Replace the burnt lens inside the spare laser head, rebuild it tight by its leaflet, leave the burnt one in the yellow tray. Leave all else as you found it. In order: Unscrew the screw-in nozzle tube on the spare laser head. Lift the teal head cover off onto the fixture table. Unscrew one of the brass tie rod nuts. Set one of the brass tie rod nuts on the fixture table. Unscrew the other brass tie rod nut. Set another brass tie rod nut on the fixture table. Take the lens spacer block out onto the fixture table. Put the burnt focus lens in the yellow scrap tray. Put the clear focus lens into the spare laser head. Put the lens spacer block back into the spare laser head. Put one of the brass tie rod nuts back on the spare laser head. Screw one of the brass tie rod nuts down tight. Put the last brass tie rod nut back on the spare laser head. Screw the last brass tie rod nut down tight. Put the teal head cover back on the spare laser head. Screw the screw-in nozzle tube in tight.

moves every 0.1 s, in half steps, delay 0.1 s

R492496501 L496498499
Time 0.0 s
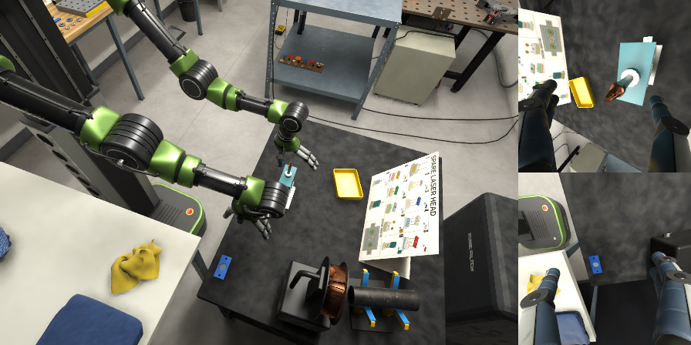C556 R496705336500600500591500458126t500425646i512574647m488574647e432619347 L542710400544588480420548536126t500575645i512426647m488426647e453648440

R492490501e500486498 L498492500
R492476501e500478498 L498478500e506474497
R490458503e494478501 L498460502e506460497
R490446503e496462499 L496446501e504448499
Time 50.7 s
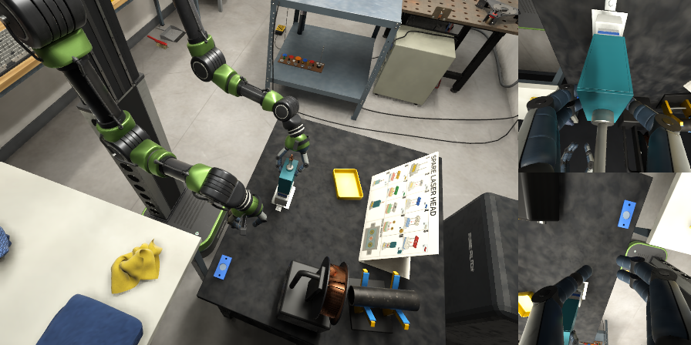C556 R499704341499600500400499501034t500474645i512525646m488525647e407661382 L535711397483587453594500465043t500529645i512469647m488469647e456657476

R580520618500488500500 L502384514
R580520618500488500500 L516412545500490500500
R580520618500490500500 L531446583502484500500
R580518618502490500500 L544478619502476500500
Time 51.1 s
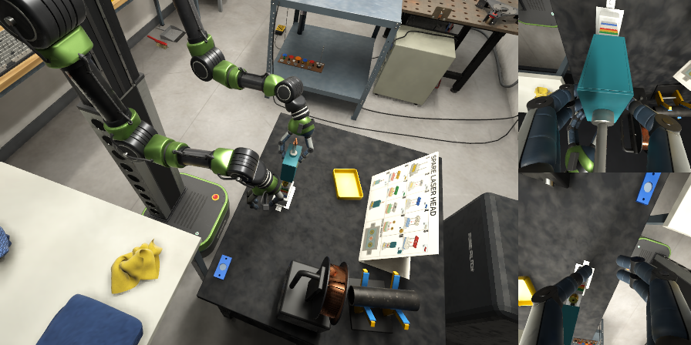C556 R512707358498600499400498494034t500474645i512525646m488525647e411660383 L537696401484587453595500469043t500529645i512469647m488469647e456658477

R580518618502490500500 L549492638502472500500
R579520616500490500500 L550498644502470498500
R577524614500490500500 L551500642502470498500
R560538589500490500500 L546510632502472500500
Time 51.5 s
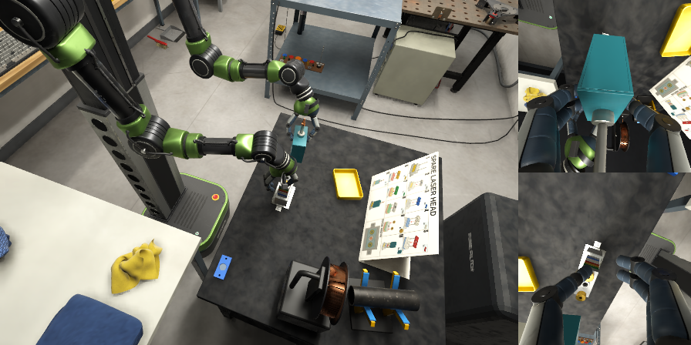C556 R527711380497600499401497488034t500474645i512525646m488525647e425657386 L547695427493587452599500486043t500529645i512469647m488469647e452659485

R538552558 L542522619500472500500
R516560527 L533542598500474500500
R503556510 L524562576500476498500
R498540502 L515584549500478498500
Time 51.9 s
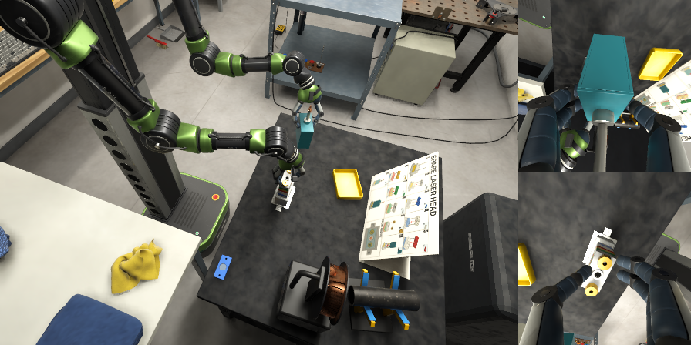C556 R532719388496600499401496485034t500474645i512525646m488525647e430655388 L553699443500587451600501500043t500529645i512469647m488469647e451660488

L508604529500480498500
L502622514498482500500
L497632506498484500500
L496632499498486500500
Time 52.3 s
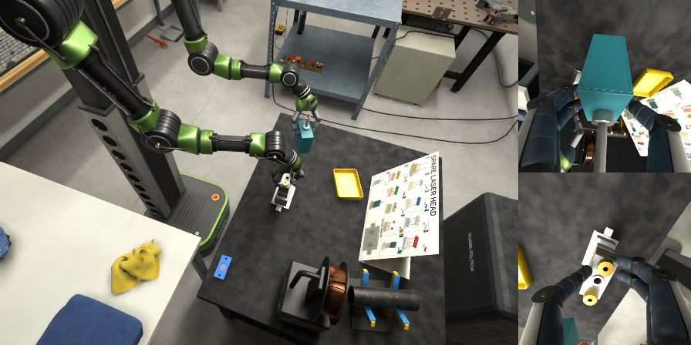C556 R532723388497600499401497485034t500474645i512525646m488525647e431655388 L555721449506587450599501513043t500529645i512469647m488469647e450660489

L496624497
L496590497
R496498499 L496548499
hold
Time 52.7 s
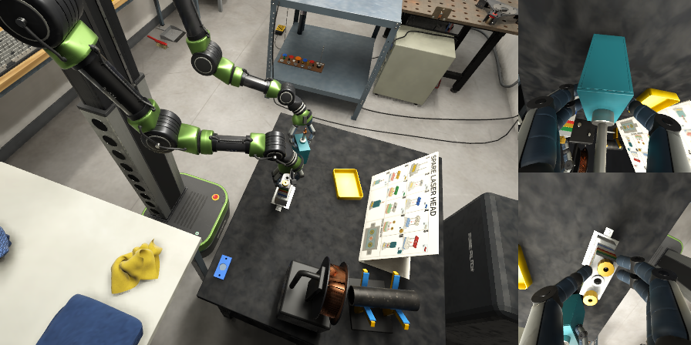C556 R533723388497600499401497485034t500474645i512525646m488525647e431655388 L555738448508586450599501516043t500529645i512469647m488469647e453659488

hold
hold
hold
hold
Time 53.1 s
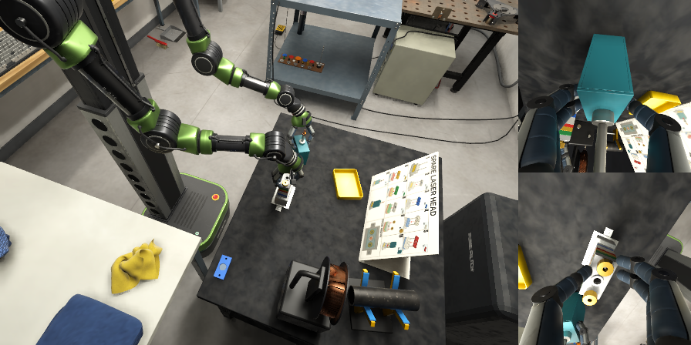C556 R532723388497600499401497485034t500474645i512525646m488525647e430655388 L555739448508587451599500516043t500529645i512469647m488469647e453659488

hold
L498496498
R496498497
hold
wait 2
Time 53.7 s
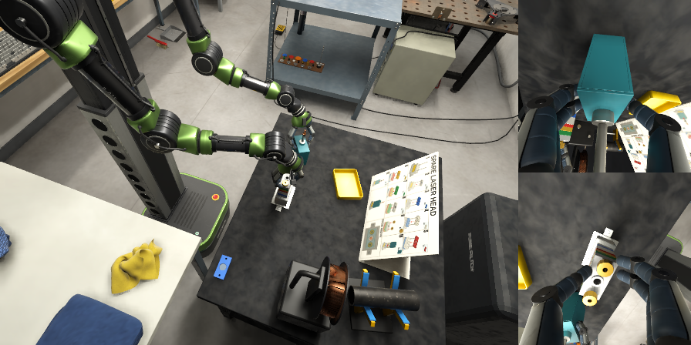C556 R532723388497600499401497485034t500474645i512525646m488525647e430655388 L555739448508587451599500516043t500529645i512469647m488469647e453659488

L498502500
L498510500
L498514500498500502500
L498516500
L498510500
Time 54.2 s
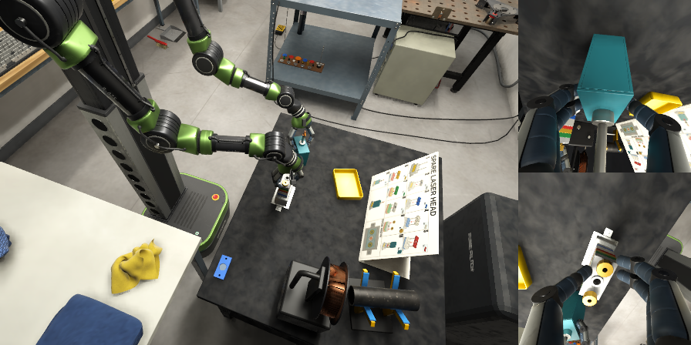C556 R532723388497600499401497485034t500474645i512525646m488525647e430655388 L555740448508586450599501516043t500529645i512469647m488469647e454659488

hold
hold
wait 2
Rt500504500i500496500m500496500 L498500500t500483495i500516496m500516496
Rt500505500m500495500 Lt500494499i500506499m500506499
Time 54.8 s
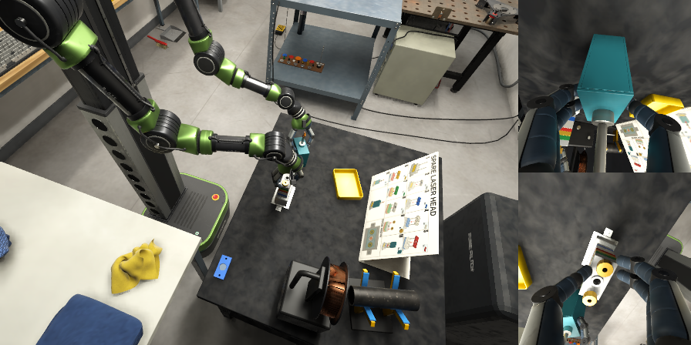C556 R532723388497600499401497485034t500474645i512525646m488524647e430655388 L555742448507586450599501516043t500529645i512469647m488469647e455659488

Rt500505500i500495500m500495500 Lt500501500i500499500m500499500
Rt500505500i500495500m500495500 Lt500502500i500498500m500498500
Rt500505500i500496500m500495500 Lt500503500i500497500m500497500
Rt500501500i500501500m500499500 Lt500503500i500496500m500496500
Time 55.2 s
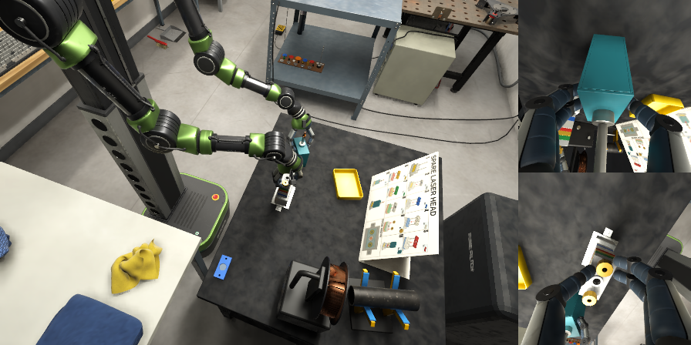C556 R532723388497600499401497485023t500479645i512520646m488519647e430655388 L555742448507586450599501516047t500531645i512467647m488467647e456659488

Rt500509497i500494498m500494498 Lt500510500i500491500m500491500
Rt500518492i500487495m500487495 Li500493500m500493500
Rt500521489i500484493m500484493
Rt500522489i500484494m500484493
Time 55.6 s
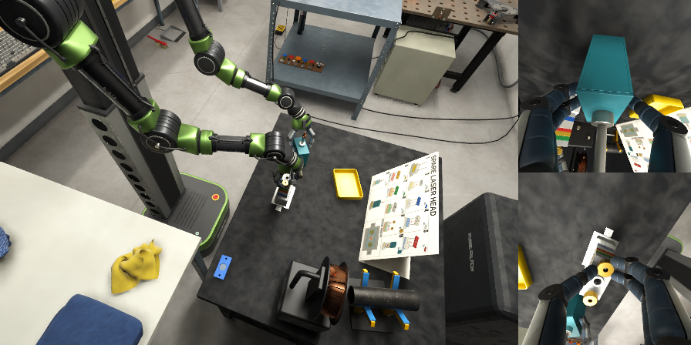C556 R532723388497600499401497485015t500483644i512516645m488515646e430655388 L555742448507586450599501516064t500541645i512460647m488460647e456659488

R496498499500496500500t500523489i500484494m500484493
R496498499500474500500t500525486i500482492m500481491 L496496499
R496498499502444500500t500526486i500481492
R494500499502410500500 L496494499
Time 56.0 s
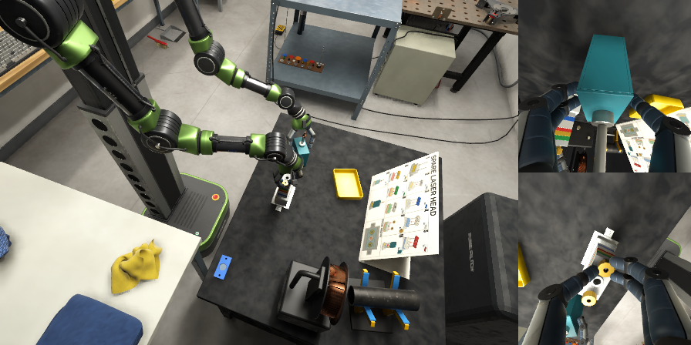C556 R533724388497600499404497473013t500484643i512515645m488514645e431654387 L555742448507586450599501516066t500542645i512459647m488459647e455659488

R494498499502384500500t500527486i500479491m500480491 L498492500
R494498497502366500500t500527485i500479490 L496474512
R496498497502354498500m500481491 L494450527
R496498497502350498500 L490426543504500501500
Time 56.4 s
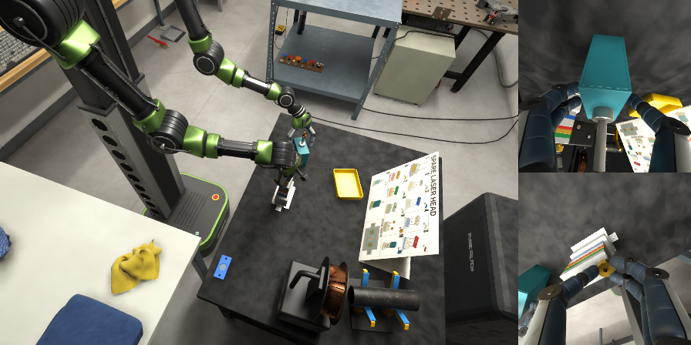C556 R532724388497600497446496416013t500484643i512515645m488513645e439651384 L555739450507586450599501517066t500542645i512459647m488459647e453659489

R496498497502348498500 L487410553508498503500
R499498496502348498500 L481404560519494507500
R499498496500348498500 L477402565533488511500
R499498496499348494500 L470400570545480512500
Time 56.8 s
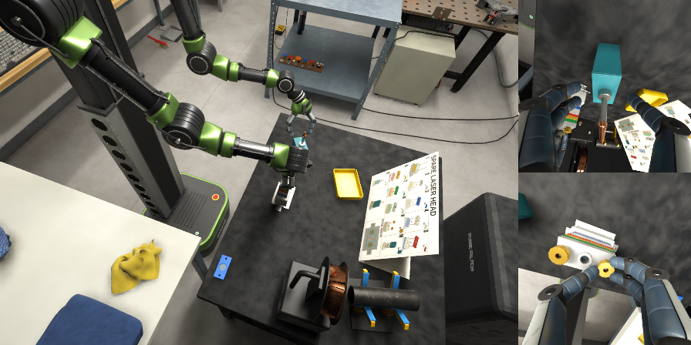C556 R532724388502600496530495405013t500484643i512515645m488513645e454640382 L552723460506591458598502519066t500542645i512459647m488459647e446661491

R498498498497348492500 L465398576552476515500
R498498498495348491500t500528485i500478490m500480491 L465396578557474514500
R498498498491348493500t500529484m500480490 L465398576559474512500
R500498498490348497500i500477489 L472424557545478508500
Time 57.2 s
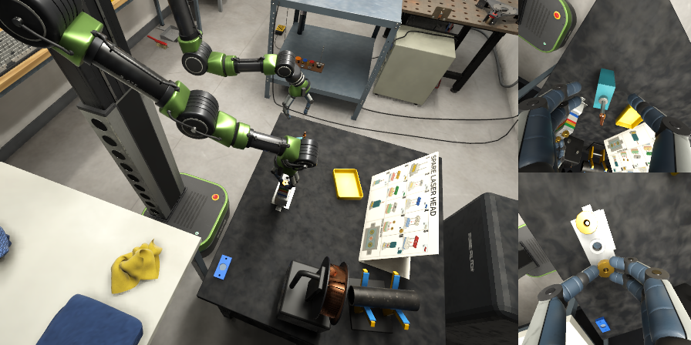C556 R531724388510599499592490463013t500484643i512515645m488513645e463632385 L546706474503599488594501534066t500542645i512459647m488459647e444661490

R500498498490348503500 L483456532527488506500
R502498500489346507500
R502498500489346507500
R502498502491348509500
